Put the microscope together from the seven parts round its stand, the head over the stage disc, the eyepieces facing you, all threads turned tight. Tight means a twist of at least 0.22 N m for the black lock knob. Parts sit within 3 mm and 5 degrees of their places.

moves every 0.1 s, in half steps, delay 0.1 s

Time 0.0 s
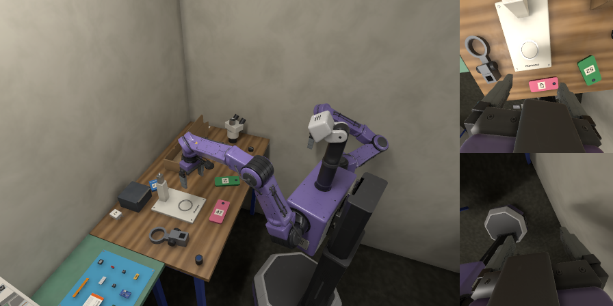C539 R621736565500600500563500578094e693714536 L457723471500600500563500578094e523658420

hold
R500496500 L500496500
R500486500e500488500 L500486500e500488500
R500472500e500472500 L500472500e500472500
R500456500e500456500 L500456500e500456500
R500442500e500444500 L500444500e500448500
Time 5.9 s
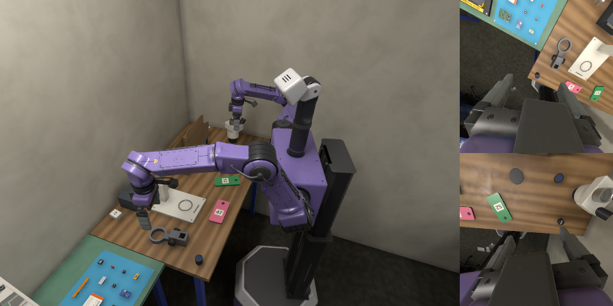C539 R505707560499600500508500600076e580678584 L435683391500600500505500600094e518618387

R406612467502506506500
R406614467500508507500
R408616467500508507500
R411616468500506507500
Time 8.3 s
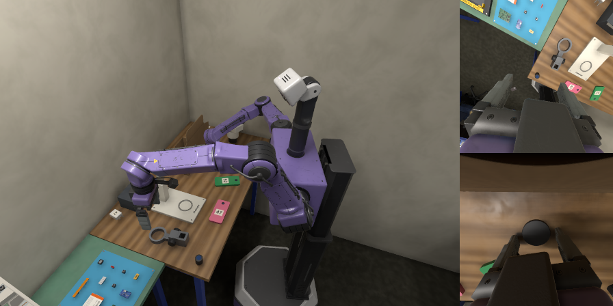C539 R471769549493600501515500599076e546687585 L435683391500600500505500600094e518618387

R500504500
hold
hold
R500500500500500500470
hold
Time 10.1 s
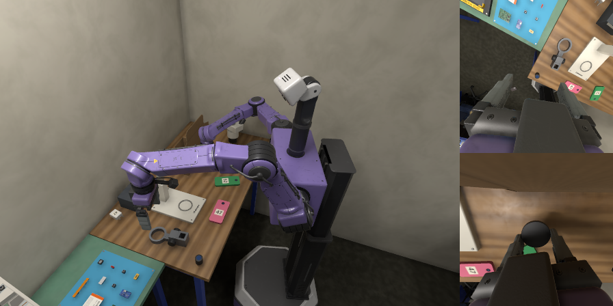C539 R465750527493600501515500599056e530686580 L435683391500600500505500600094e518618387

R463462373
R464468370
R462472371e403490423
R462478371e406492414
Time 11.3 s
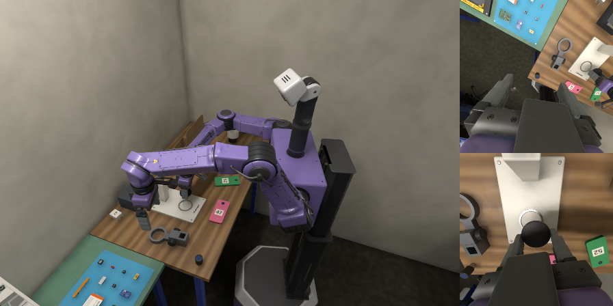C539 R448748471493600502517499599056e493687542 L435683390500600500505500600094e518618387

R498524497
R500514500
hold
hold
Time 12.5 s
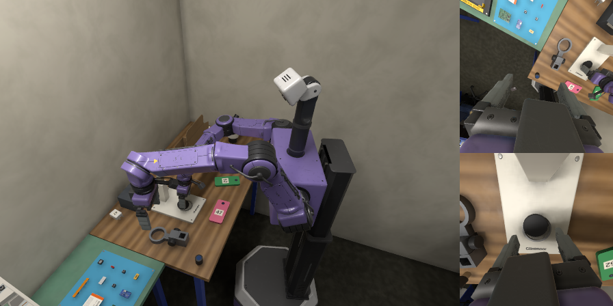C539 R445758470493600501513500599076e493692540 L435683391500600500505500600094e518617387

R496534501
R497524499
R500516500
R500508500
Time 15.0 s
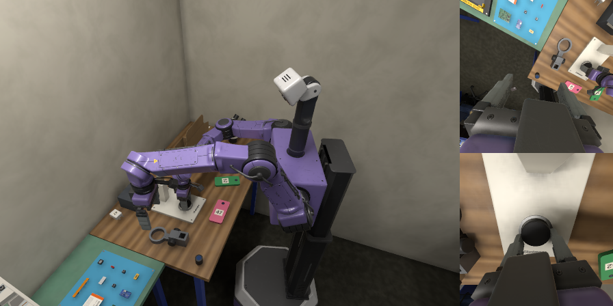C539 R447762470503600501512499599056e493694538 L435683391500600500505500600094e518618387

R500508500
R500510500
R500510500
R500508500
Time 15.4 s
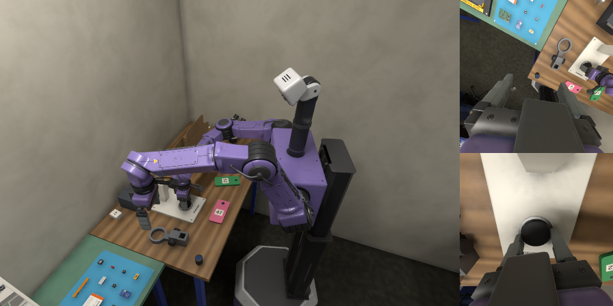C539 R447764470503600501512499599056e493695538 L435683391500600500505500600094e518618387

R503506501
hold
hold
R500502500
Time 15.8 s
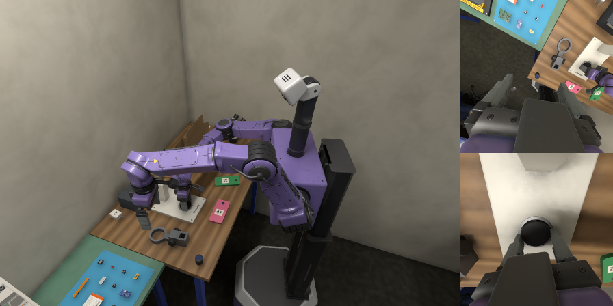C539 R447764470502600500512500599056e493695538 L435683391500600500505500600094e518618387

hold
hold
R500502500502500499514
hold
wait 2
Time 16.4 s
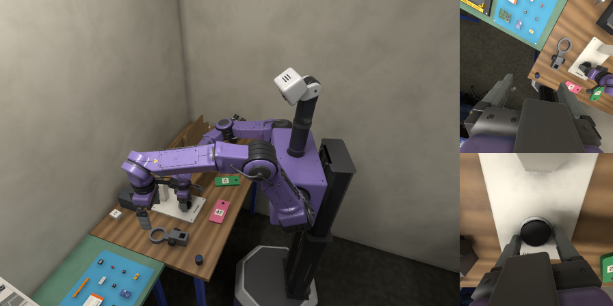C539 R447764470503600501512499599070e493695538 L435683391500600500505500600094e518618387

R500500500 L501502497
R500488500e501502502 L508516487
R499472496 L517532472
R495444482500502500500 L530556451
R491420461 L540574435
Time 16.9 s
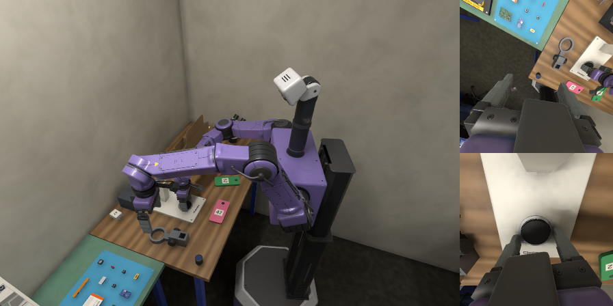C539 R447761470503600501512499599070e493694537 L437687387500600500505500600094e520617385

R484410433498506501500e478458445 L548588425
R479414411499506503524e476460420 L550594421
R477426393499506503500e478464402 L550596421
R477440383499506503500e482470382 L548594425
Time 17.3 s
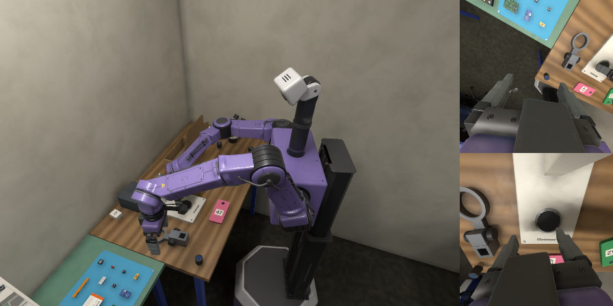C539 R444747457502600500515499599094e489687527 L444701375500600500505500600094e523616379

R479456375499506503500e491478371 L543582435
R483472370499508503500e502486362 L537566447
R489498368499508503500e514496356 L527548461
R492520376e527510352 L518532473
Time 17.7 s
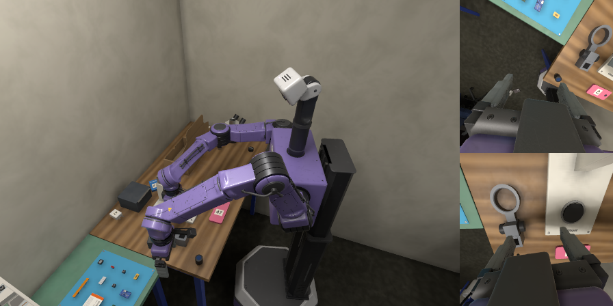C539 R440742437501600501519499598094e488684505 L451713365500600500505500600094e523617373

R495540402499506503500e532518382 L511518483
R498552436e528526416 L506512491
R499550469
R499540488
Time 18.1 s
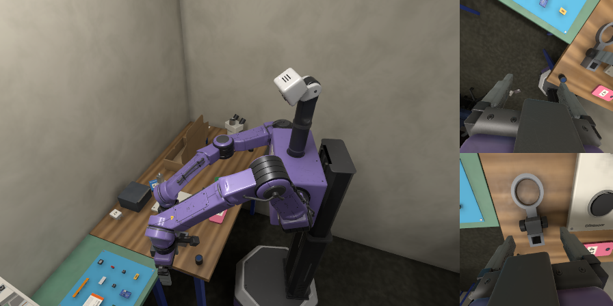C539 R440748424501600501522499598094e493687489 L452716363500600500505500600094e523618372

R499526498 L501500502
R499514498
hold
R500504500
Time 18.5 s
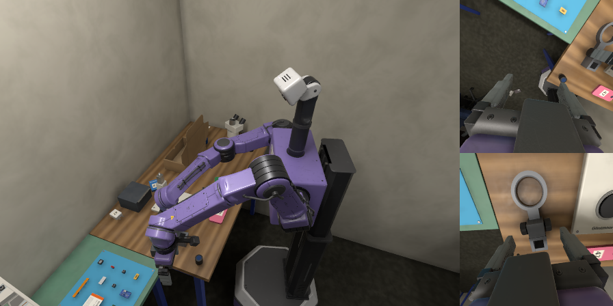C539 R440752423500600500522500598094e493689487 L452716363500600500505500600094e523617372

hold
hold
hold
hold
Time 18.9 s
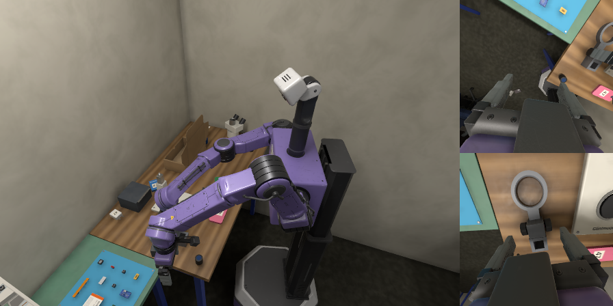C539 R440752424500600500522500598094e493689488 L452716363500600500505500600094e523617372

R500514500
R498530501
R498550501498502501500
R498560501
R500556500
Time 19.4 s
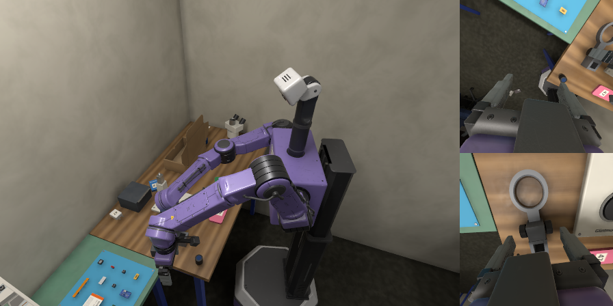C539 R439757424500600500522500598094e494692487 L452716363500600500505500600094e523617372

R500548500
R500532500
R500522500
hold
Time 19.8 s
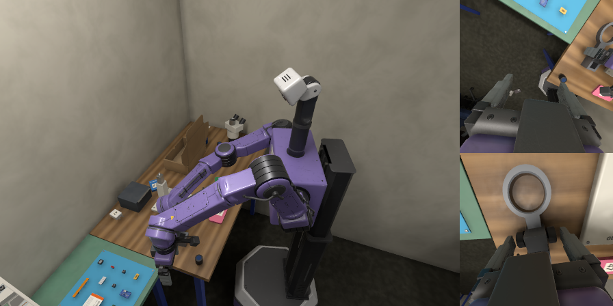C539 R439765424500600500522500597094e495695485 L452716363500600500505500600094e523617372

hold
hold
hold
R500500500500500500472
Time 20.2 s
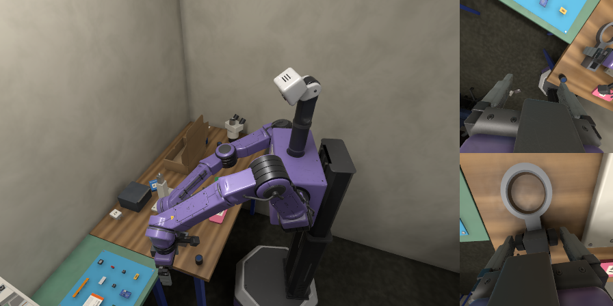C539 R439766424500600500522500597094e495695485 L452716363500600500505500600094e523617372

hold
hold
hold
R500490500
R500476500
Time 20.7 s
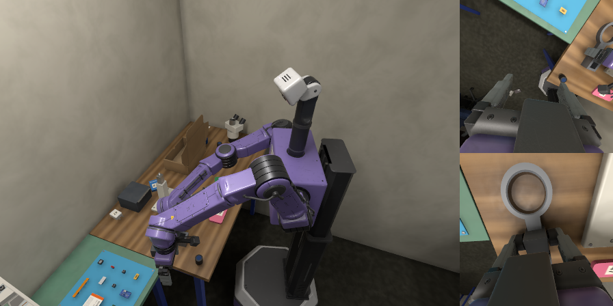C539 R439766424500600500522500597076e495695485 L452716363500600500505500600094e523617372

R498456501500486500500e491486511
R496440505500462500500e489480519
R495428511500440500500e486478522
R491426516500424500500
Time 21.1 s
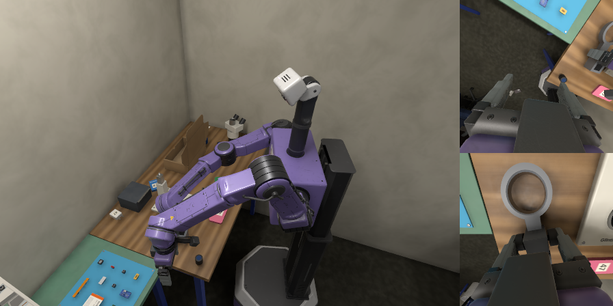C539 R439759424500600500512500599076e494693486 L452716363500600500505500600094e523618372

R486428519500418500500
R486432522500416500500
R483434526501416502500
R483434528501416502500e489480519
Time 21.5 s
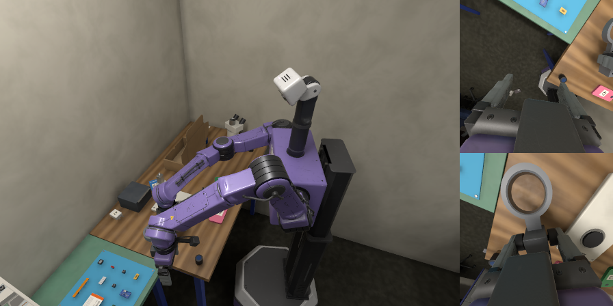C539 R436747428500600500462500592076e492688491 L452716363500600500505500600094e523617372

R482436534503416501500
R481440537502416499500
R480442538502416499500
R479444541500416500500
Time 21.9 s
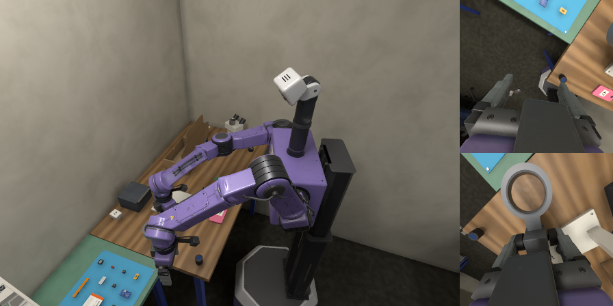C539 R434739432500600500428500569076e491686494 L452716363500600500505500600094e523617372

R477444542500416500500e494486523
R480446545500416500500e493490526
R478448546500416500500e495490525
R479450548500416500500e495490525
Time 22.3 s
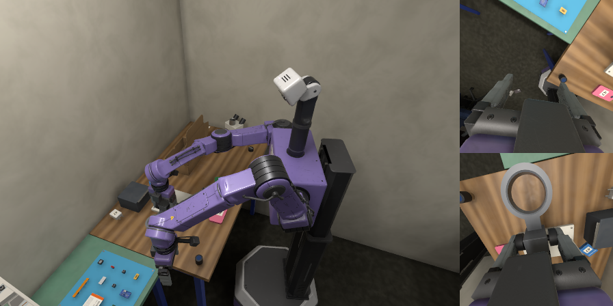C539 R430730440500600500403500523076e489683499 L452716363500600500505500600094e523617372

R478452550500416500500
R478454553500414500500
R479456555500414500500
R479458555500416500500
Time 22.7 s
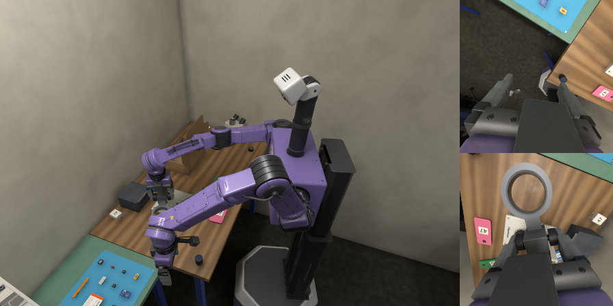C539 R426723448500600500403500476076e489681503 L452716363500600500505500600094e523617372

R479460555502416499500e497498524
R477462556501416502500
R478464558503416501500
R478464558500416500500
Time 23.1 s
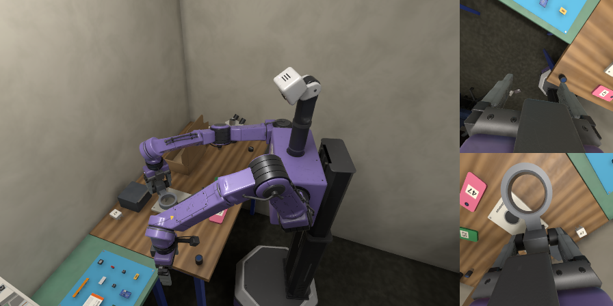C539 R423717457500600501425500434076e488680507 L452716363500600500505500600094e523617372

R482464553500422500500
R485466546500432500500
R489472534500448500500
R492476524500464500500e500496500 Le500502500
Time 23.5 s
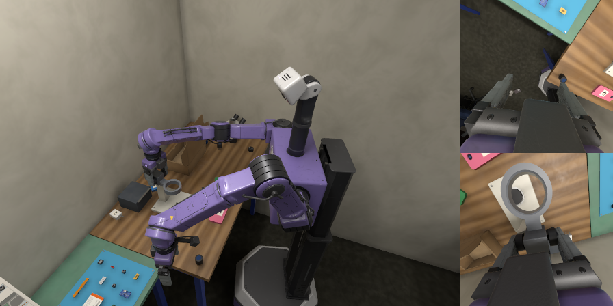C539 R420712464500600501453501412076e488679509 L452716363500600500505500600094e523617372

R494482516500476500500
R497486509
R499490506
hold
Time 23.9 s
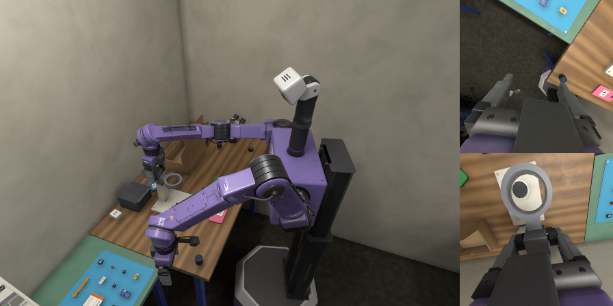C539 R419710467500600501466501406076e488678510 L452716363500600500505500600094e523617372

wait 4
R501496502500498500500
R503496501
hold
hold
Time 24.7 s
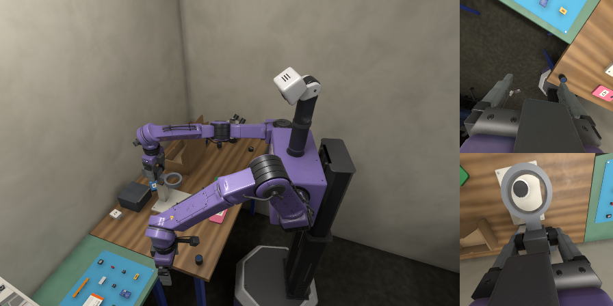C539 R419710467499600501467501406076e488678510 L452716363500600500505500600094e523617372

hold
R511500512
R521504527500502500500e499504556
R536512546499502498500
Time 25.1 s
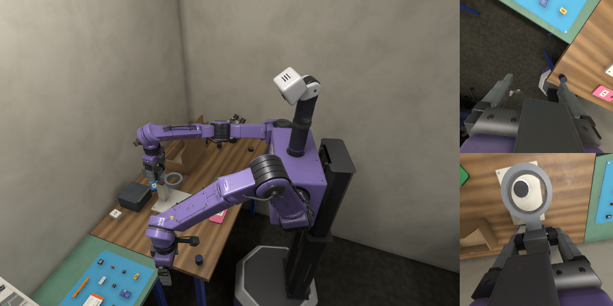C539 R420710469499600501467501406076e488679513 L452716363500600500505500600094e523617372

R545518557
R541530550
R529536533
R514536514
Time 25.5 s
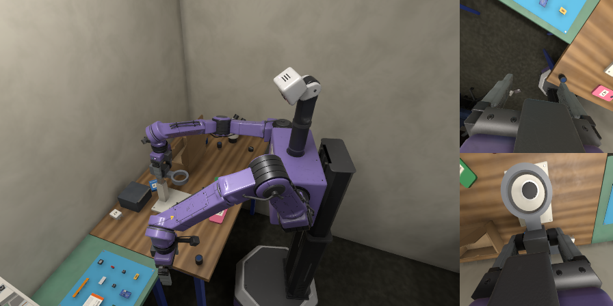C539 R426714476500600500466500406076e489682527 L452716364500600500505500600094e523617372

R505532504
R503522501
R501516502
hold
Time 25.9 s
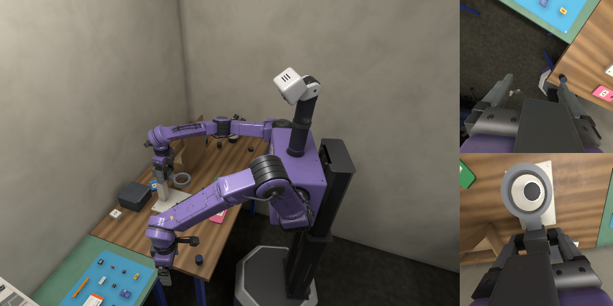C539 R426719477500600501466501406076e489685529 L452716363500600500505500600094e523617372

hold
hold
hold
R502508499e501514497
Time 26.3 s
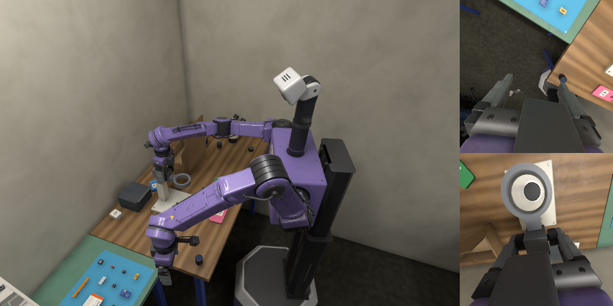C539 R426720477500600501466501406076e489685529 L452716363500600500505500600094e523617372

R503522501
R503536501
R503544501
R502544499
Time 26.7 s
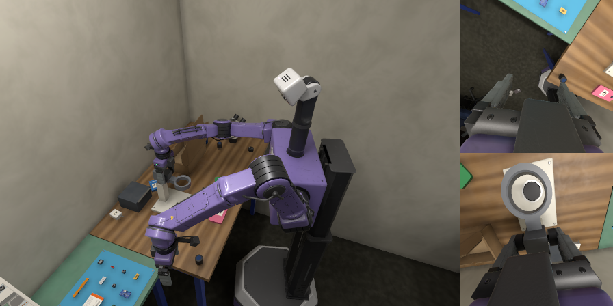C539 R426725477500600501466500406076e490689529 L452716363500600500505500600094e523618372

R502538499
R503526498
R504518499
hold
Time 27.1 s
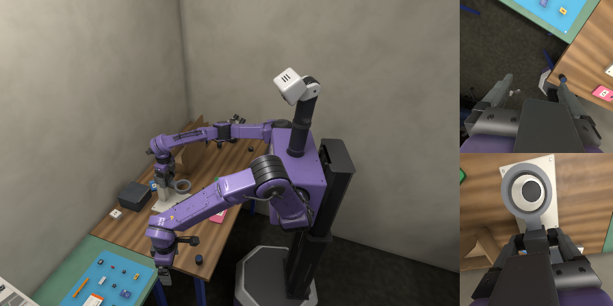C539 R426730477500600501466501406076e490692529 L452716363500600500505500600094e523618372

hold
hold
R502496499500500500500
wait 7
R502496499500500500518
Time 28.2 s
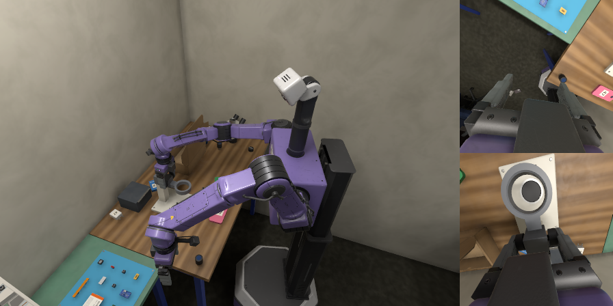C539 R426731477500600500466500406076e490692529 L452716363500600500505500600094e523618372

R502498499
hold
hold
hold
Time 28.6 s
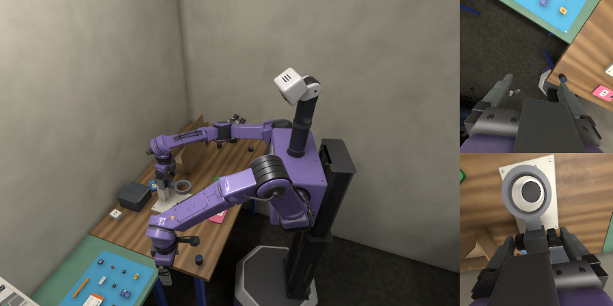C539 R427730477500600500466500406094e490692529 L452716363500600500505500600094e523618372

R501494502
R503480501
R503458501
R503436501499502498500
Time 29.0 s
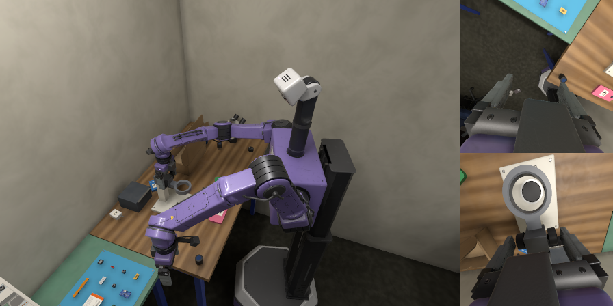C539 R427728477500600500466500406094e490690529 L452716363500600500505500600094e523618372

R513422513502510499500e499454513
R532418534502520499500e507450543
R559432559500530500500e521458585
R580450584500536500462e539468616
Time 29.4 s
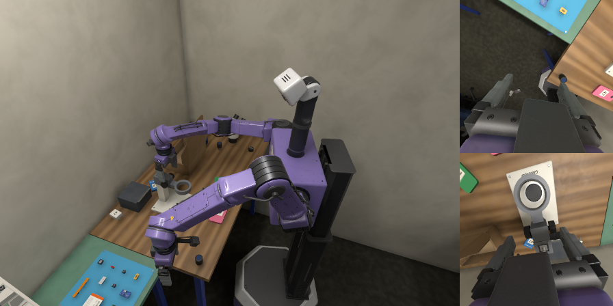C539 R430716481500600501458501409094e491683535 L452716363500600500505500600094e523618372

R596474597499540498500e554478628
R603490604499542498500e569486632
R604502606501542497500e579490625
R604510606501542497500
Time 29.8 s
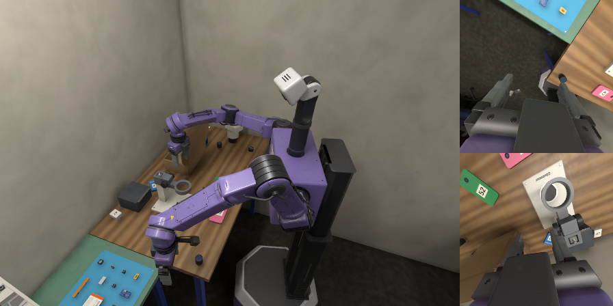C539 R446712496499600500439500421056e501680556 L452716363500600500505500600094e523618372

R604514606501542497500
R604516606501542497500
R603520607501542497500
R602522605499542498500e624506585
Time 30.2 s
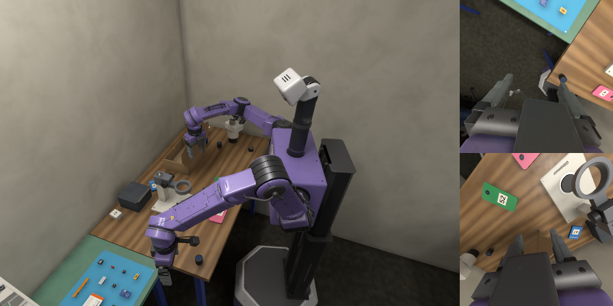C539 R462715513499600501422500437056e518679573 L452716363500600500505500600094e523618372

R602526605499542498500
R602528605501542497500
R602528605501542497500
R602530605501542497500
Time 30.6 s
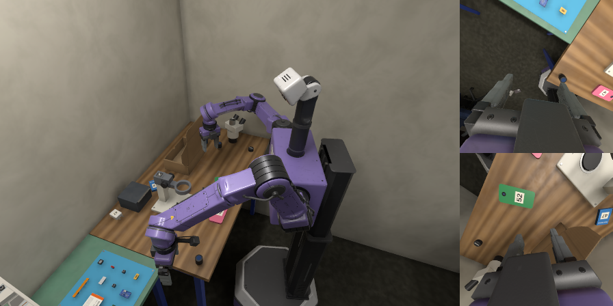C539 R478719530500600500410500457056e540680584 L452716363500600500505500600094e523617372

R602532605501542497500
R599534605501542497500
R599536605502542499500
R599538605500542500500
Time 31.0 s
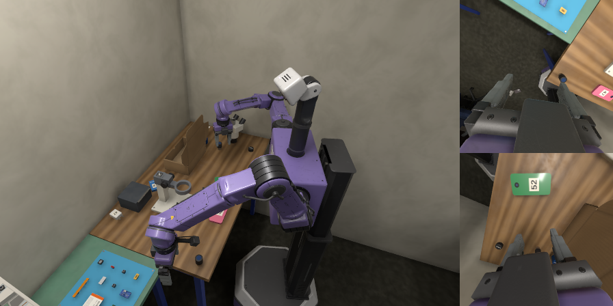C539 R494724546500600500402500478056e567679587 L452716363500600500505500600094e523617372

R598540603500542500500
R597542601500542500500e648488452
R595544600502540499500e634492444
R594548601502538499500
